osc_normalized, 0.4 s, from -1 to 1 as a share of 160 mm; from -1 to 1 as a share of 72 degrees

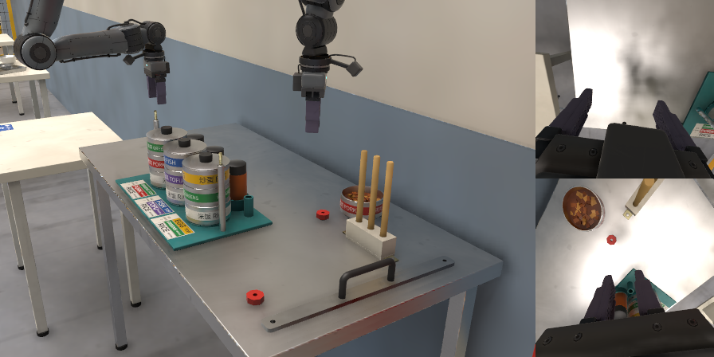R 412 -431 254, 0 0 -100, -58 -81 0, 31. L 257 296 179, 0 0 -100, 0 -100 0, 94. Base. Camera -196 -1390 583, 42 82 -38, 89 -46 0

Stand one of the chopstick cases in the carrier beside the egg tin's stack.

[0.243, -0.520, 0.076, 0.003, -0.004, -0.163, 0.33, 0.000, 0.000, 0.000, 0.000, 0.000, 0.000, -1.00, 0.000, 0.000, 0.000]
